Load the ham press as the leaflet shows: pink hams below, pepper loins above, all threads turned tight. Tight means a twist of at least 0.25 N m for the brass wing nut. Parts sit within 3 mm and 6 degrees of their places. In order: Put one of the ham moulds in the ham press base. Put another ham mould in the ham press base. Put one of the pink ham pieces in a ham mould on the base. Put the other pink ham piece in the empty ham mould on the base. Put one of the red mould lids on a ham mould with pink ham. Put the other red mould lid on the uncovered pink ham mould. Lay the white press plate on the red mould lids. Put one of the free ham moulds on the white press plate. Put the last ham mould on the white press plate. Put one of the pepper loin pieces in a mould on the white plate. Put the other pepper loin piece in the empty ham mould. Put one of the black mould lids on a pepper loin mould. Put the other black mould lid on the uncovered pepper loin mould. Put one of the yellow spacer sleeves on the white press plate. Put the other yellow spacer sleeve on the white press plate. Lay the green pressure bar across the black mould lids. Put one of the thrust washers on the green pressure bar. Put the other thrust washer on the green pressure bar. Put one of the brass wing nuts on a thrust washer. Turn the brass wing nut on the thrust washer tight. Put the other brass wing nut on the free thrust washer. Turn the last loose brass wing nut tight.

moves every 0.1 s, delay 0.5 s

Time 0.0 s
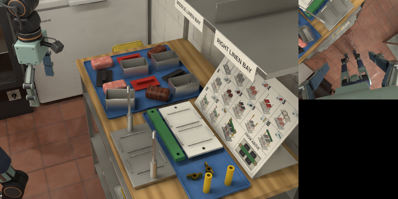C539 R419670465500600500493500400138e336572477

hold
B504501504
B513503515
B526507531
B539511545
B549514556
B555516564
B558517568
B559517569
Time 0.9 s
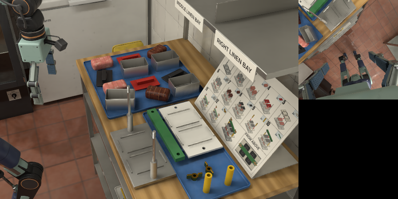C539 R424670471501600500498500400138e342572479

B556517566
B550515558
B541512549
B531508537
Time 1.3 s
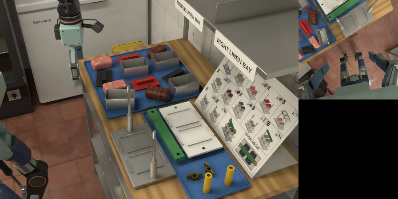C539 R448670497500600500517500401138e365572490

B518505522
hold
hold
hold
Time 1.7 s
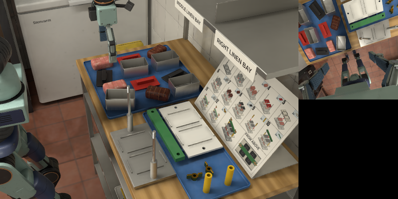C539 R465670527500600500534500406138e385572504

hold
hold
hold
R508506503500500499460
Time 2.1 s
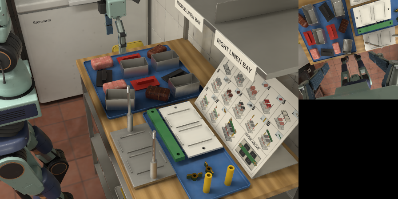C539 R468670534500600500538500407138e389572508

R518513507501500497460
R530522512502500495460
R538528515503500493460
R542531517503500492465
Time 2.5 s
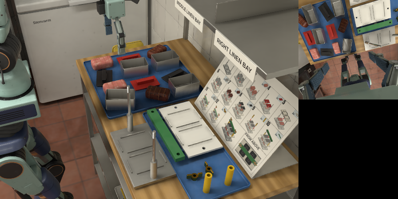C539 R467670533500600500538500407138e388572507

R543532518503500492500
R542531517504499492500
R542531517504499491500
R543531517504500491500
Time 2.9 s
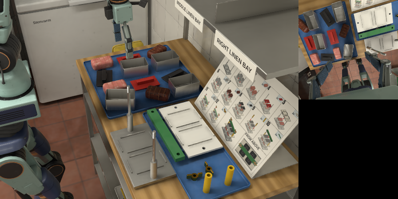C539 R482680539508600503538500407097e399574509

R543531518503500491500
R543531517503500491500
R543531517504500491500
R542530516503500492500
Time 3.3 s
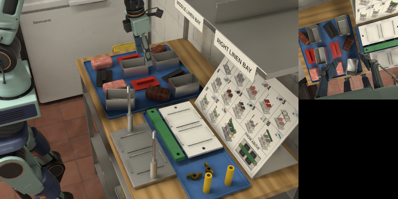C539 R498692546517598508538500408084e415580512

R539527514502500493500
R528520512
R518512507501500498500
R509505503
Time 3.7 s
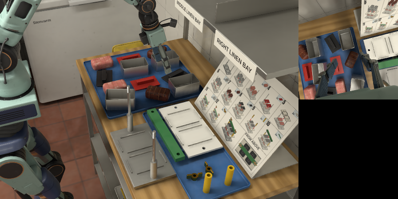C539 R519708554530595513538500408084e430590516

hold
hold
hold
hold
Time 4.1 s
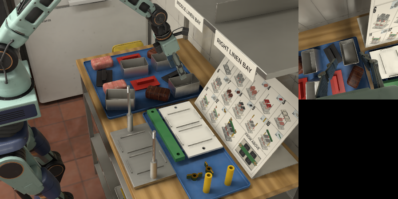C539 R529715558533593514539500408084e440599520

hold
hold
R501510499
R502522498500501500500
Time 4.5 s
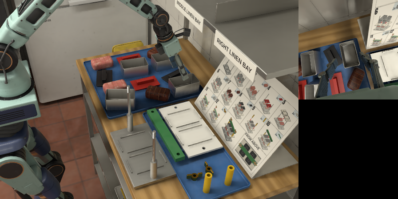C539 R530716559534593514539500408084e440599520

R502530498
R501531499
R500523500
R500513501500500499481
R499506500
hold
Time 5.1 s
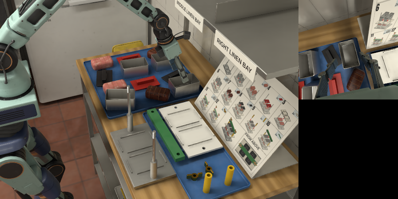C539 R530722558534593514538500407084e444603522

R500501499
hold
hold
R500491500500500500492
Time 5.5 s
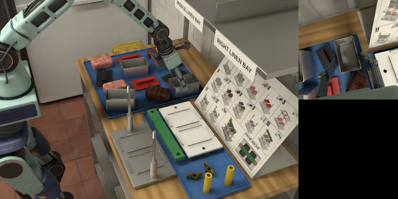C539 R530731558535593514538500407081e446607523

R499479499
R496462491
R489454480
R482457468501500500500
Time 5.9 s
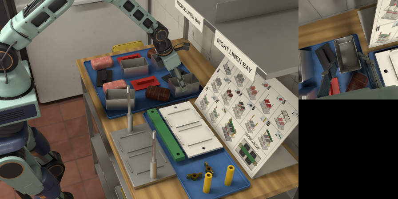C539 R530731558535593514538500407071e446607523

R477467456
R476478448
R477485444
R479492442
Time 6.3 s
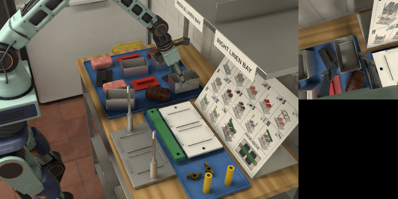C539 R529720555535593514538499407071e439598518

R481497442
R481501441
R480502441
R480504441
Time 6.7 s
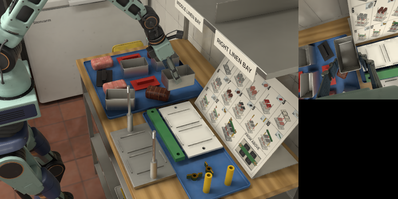C539 R519707535535593514538500407071e427587504

R479506442
R478509443
R477511444
R476514444500499500500
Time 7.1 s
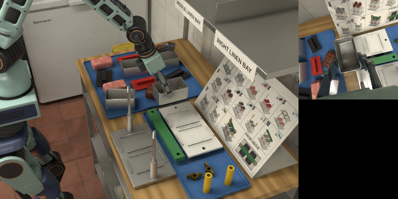C539 R511706510535593515538500407071e420583490

R477517446
R481520452
R486522458499501500500
R491518471
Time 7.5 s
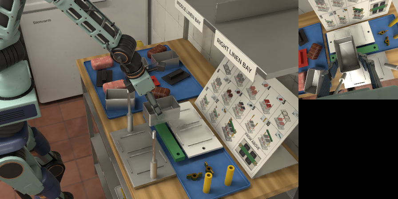C539 R502710484535593515538500407071e413584476

R495511483
R498505493
R500501498
hold
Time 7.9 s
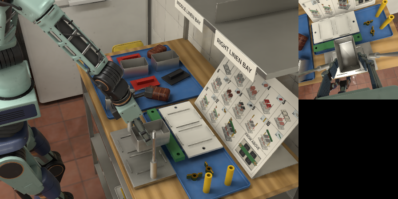C539 R493718462535593515539501408071e410590461

hold
hold
hold
hold
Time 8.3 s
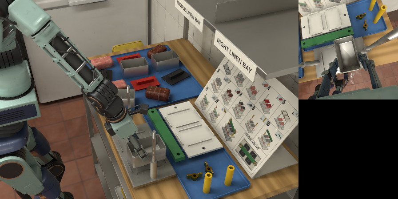C539 R491722455535593514538500408071e410592458

R499507499
R498514497500501499500
R499514498
R499509499
R499505500
hold
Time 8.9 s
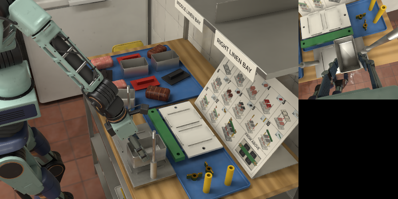C539 R491723455535593514538500407071e411592457

hold
R500500500500500500510
R500500500500500500508
hold
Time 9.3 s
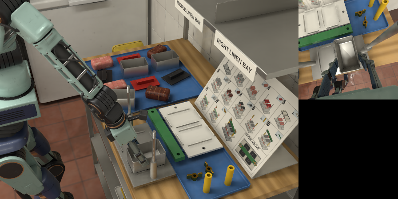C539 R491728454535593514537500407071e412595455

hold
R500495500
R500485500
R502473507499496501500
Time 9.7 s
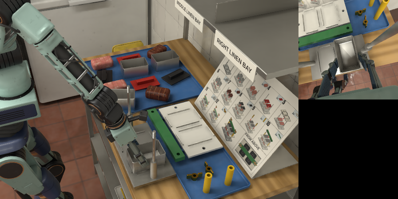C539 R491728454535593514537500407077e412595455

R506464518497491502500e492482523
R517465530495485503500
R530475538493481503500
R537487545493479504500
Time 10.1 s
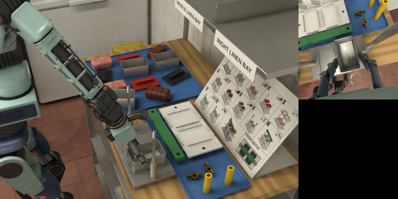C539 R491725454535593514537499407079e411593456

R537496551494478504500
R526502555494478503500
R510505559495478503500
R492505559495478503540
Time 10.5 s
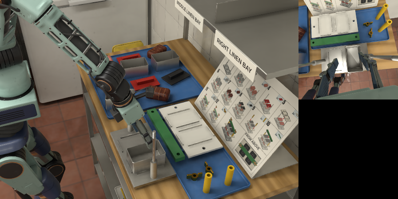C539 R498712466529595513555495417079e412588467

R476507556496478504540
R465508551497478504540
R459508547497477504535
R456509545498477504500
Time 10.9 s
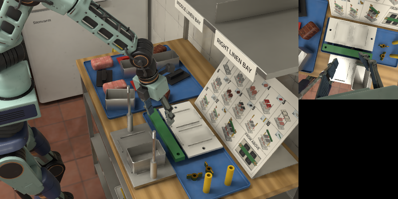C539 R508711490519597513580492441079e425591476

R456511543499478504500
R457512540499481504500
R460511537499485503500
R468509530500491502500
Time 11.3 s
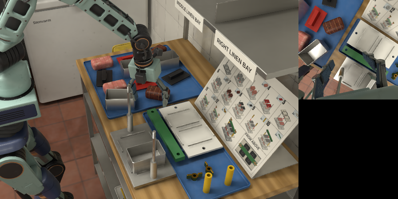C539 R494715513509599511596495472119e425588485

R479507519
R489504510501499501500
hold
hold
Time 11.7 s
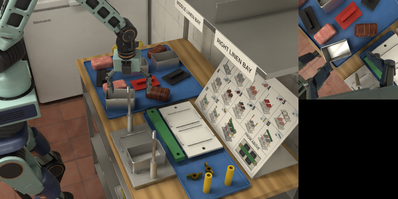C539 R476720530501599510600499500127e424586492

hold
R500500500
hold
hold
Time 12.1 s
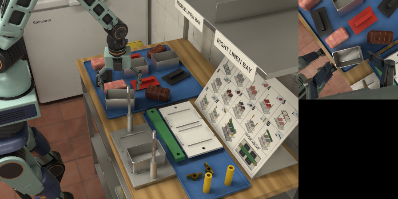C539 R469722536500599511600500504127e424585495

R499509500500501500500
R499518500
R499524500500501500500
R499525500
R499519500
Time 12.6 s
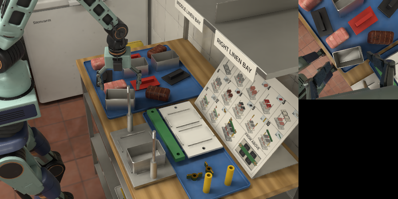C539 R469722536500599511600500504127e424585494

R500511500500500500483e509506501
R500505500e505504499
R501503500e502502500
R500501500e501501501
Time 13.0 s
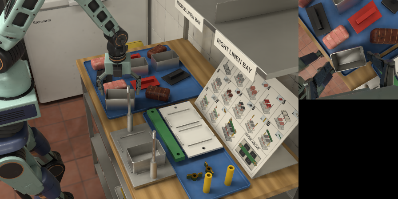C539 R469731536499599511600500503127e431590496

Re501500501
hold
R500501500499500500492
hold
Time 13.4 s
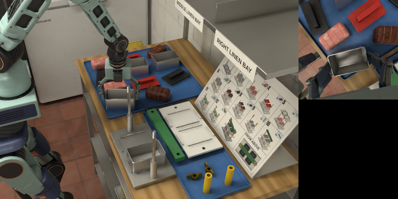C539 R469734536499599511600500503117e433592496

hold
R500491500
R502479499
R512465493500498500500
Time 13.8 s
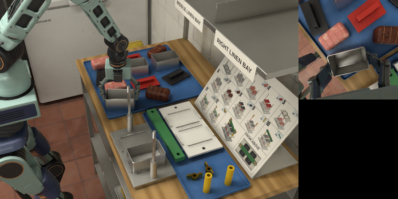C539 R469734536499599511600500503117e434592496

R524459485500495500500
R539465477501494500500
R548476470501493500500
R551485465500493500500
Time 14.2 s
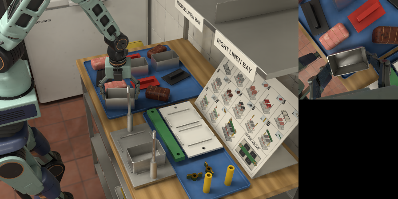C539 R469730536499599510600500503117e431589496

R551490462500493499500
R546494457500493498500e516522476
R539497450500493499500e512521474
R524499444500493499500e504516474
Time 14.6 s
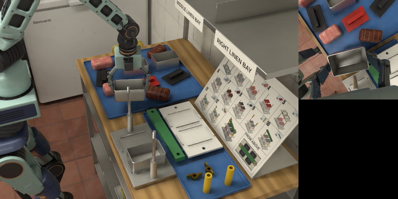C539 R484716527498599511599501512117e428589487

R508501440499493499500e495509473
R485506446499493499500
R468512456500493499500
R459519471500495499500
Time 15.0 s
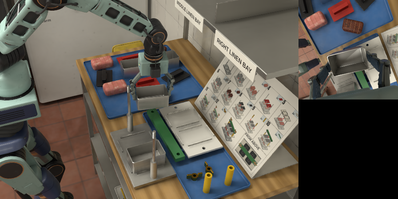C539 R505713508497599511597501523117e435599476

R460523483499496500500
R471521493
R484514497
R493507499500500501500
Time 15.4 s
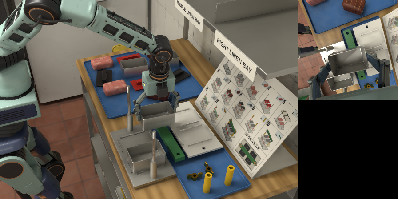C539 R500716485497599511594499533117e429600465

hold
hold
hold
hold
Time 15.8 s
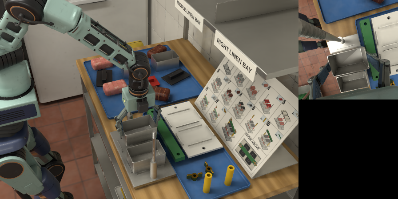C539 R488725480497599510593499537117e425598462

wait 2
R499508501
R499515501
R499515501
R499510500
R499505500
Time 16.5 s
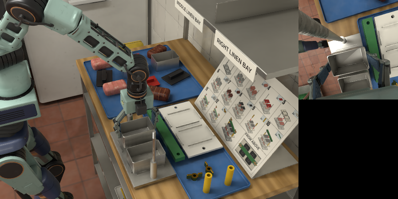C539 R487725480496599510593500537117e425598462

hold
hold
R500500500501500500510
R500500500501500500508
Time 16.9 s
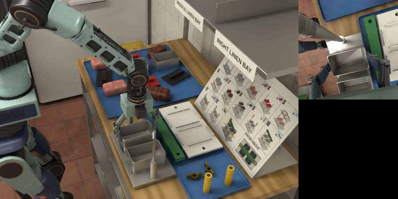C539 R487731480496599510593500537117e428601461

hold
hold
R500495500
R500485500
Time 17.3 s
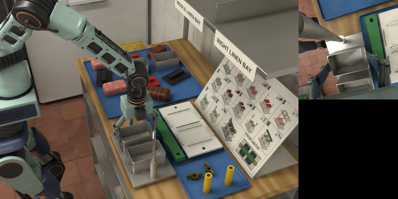C539 R487732480496599510593500537117e428601461

R506473504499500500500
R517463511
R530465521499499500500
R541475531498499499500
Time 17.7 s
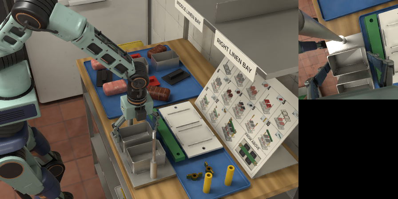C539 R487731480496599511593500537125e427601461

R540487542498500499500
R531495552498500499500
R512499557498500499487
R489502557498500499500e505494525
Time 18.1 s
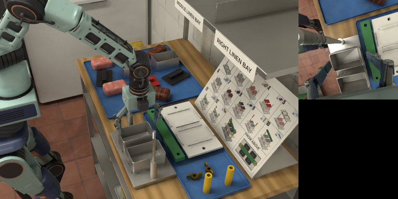C539 R492718483496599510593500537125e426597466

R473505555
R464507551499500499500
R460508549498499499500
R457509547498499499500
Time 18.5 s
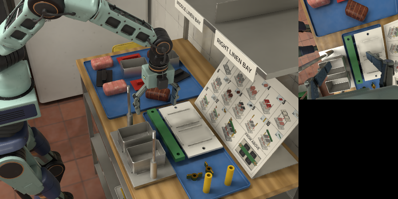C539 R506713503497600506593500538125e437599477

R456510546
R456512544499500500500
R457513542499500500500
R459512539499500500500
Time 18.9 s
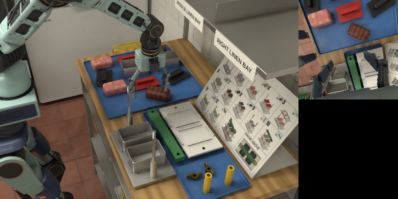C539 R494716527498600503593500537112e434593489

R467509530
R479506520
R489504510
R496502504
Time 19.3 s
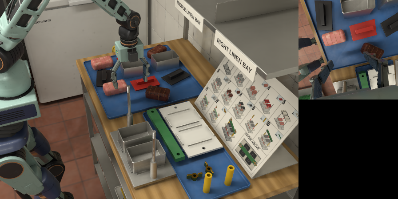C539 R475721546500600501593500538112e431589502

R499500501
hold
hold
hold
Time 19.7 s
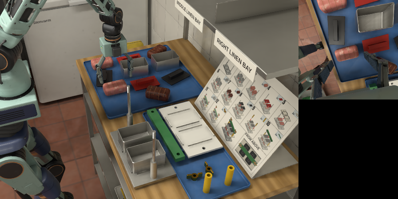C539 R462724558500600500593500538112e430588510

R500507500
R500513500
R500517499500501500500
R499517499
R499513500
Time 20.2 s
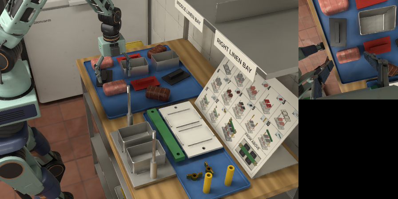C539 R462724558500600500593500538112e430589510

R500508501500500500483
R500504500
R500502499
hold
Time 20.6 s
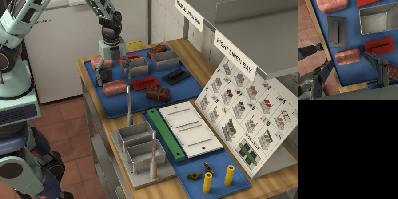C539 R462730558500600500593500537112e434592512

hold
R500501500
hold
hold
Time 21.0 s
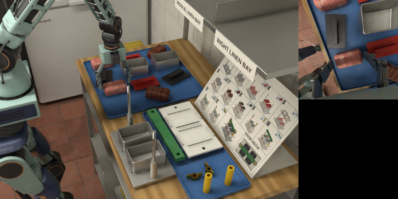C539 R461733558500600500593500537100e435593513

R500491500
R502479498
R513466489
R524459478
R535464468e489492469
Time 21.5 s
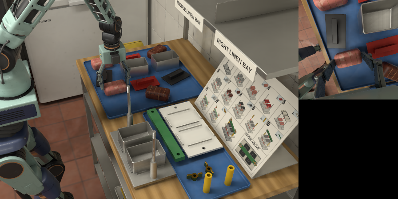C539 R461733558500600500593500537097e435593513

R540473462e497499471
R543481458e502503474
R542486456e504506477
R541489452e505508477
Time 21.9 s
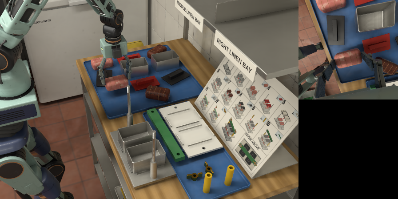C539 R467720554500600500593500537096e428587506

R538492450e506509477
R534494449e506509477
R530496446
R525497443
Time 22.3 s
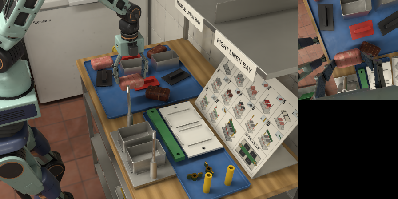C539 R485711536499600500593501537096e429588494

R518498440
R506501439
R497502439
R490504439
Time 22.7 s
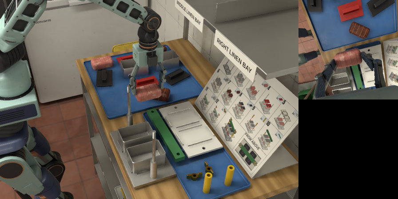C539 R500708513499600501593501537096e432593483

R486506441
R484508445
R485508453e486504479
R489506467
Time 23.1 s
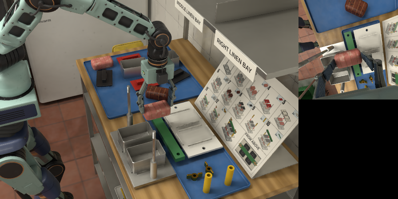C539 R504709486499600501593501537096e430595473

R493504480
R497502491
hold
hold
